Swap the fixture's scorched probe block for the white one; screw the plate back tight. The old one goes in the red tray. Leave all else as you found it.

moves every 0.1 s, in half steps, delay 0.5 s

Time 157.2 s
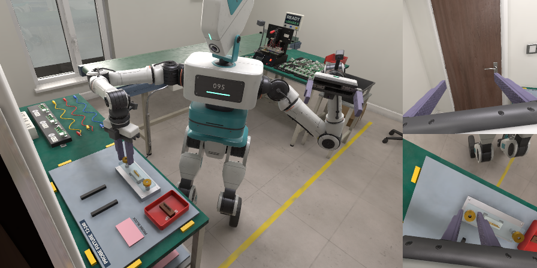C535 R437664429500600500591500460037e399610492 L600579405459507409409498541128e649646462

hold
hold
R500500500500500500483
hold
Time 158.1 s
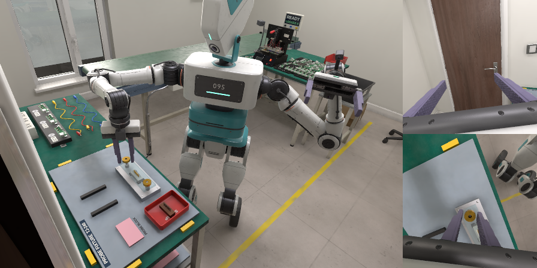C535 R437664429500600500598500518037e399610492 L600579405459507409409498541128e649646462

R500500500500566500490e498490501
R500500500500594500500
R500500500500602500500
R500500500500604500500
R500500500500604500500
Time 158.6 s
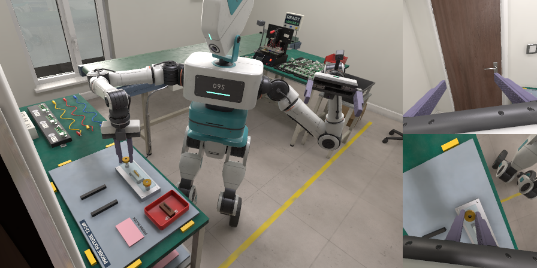C535 R437664429500600500599500516027e399610492 L600579405459507409409498541128e649646462

R500500500500604500500
R500500500500604500500
R500500500500602500500
R500500500500602500500
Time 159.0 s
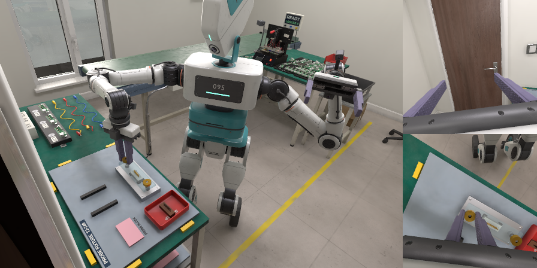C535 R437665429500600500586500448027e399609492 L600579405459507409409498541128e649646462

R500500500500604500500e500496500
R500500500500604500500
R500500500500604500500
R500500500500604500500
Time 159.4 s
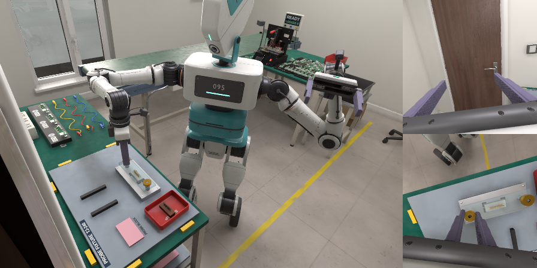C535 R437665429500600500523500403027e399610492 L600579405459507409409498541128e649646462

R500500500500604500500
R500500500500604500500e498492501
R500500500500602500500
R500500500500602500500
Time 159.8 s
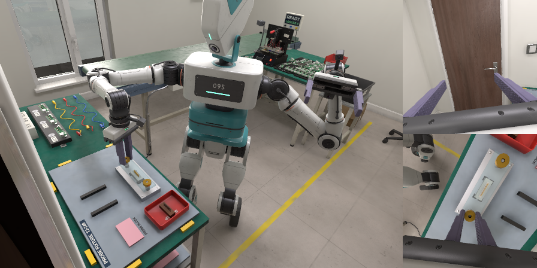C535 R437665429500600500447500415027e399609492 L600579405459507409409498541128e649646462

R499500498500604500500
R499500498500604500500
R499500498500604500500
R499500498500604500500
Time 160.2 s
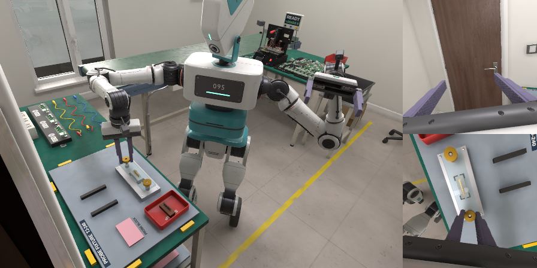C535 R437665429500600500402500479027e399609492 L600579405459507409409498541128e649646462

R499500498498604501500
R499500498498604501500
R499500498500604500500e500496500
R499500498500604500500
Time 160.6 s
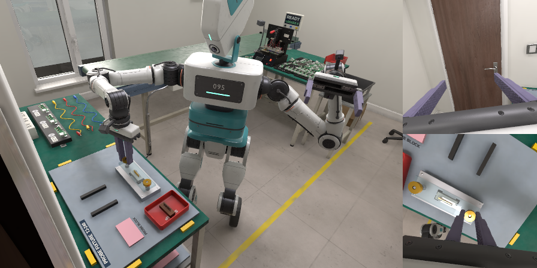C535 R437665429500600500416500555027e399609492 L600579405459507409409498541128e649646462

R500500500500602500500
R500500500500602500500
R500500500500580500500
R500500500500538500500
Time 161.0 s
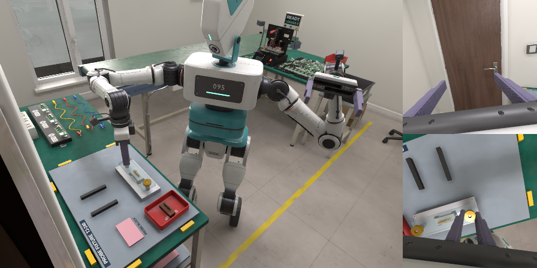C535 R437665429500600500480500598027e399610492 L600579405459507409409498541128e649646462

hold
hold
R500500500500500500510
hold
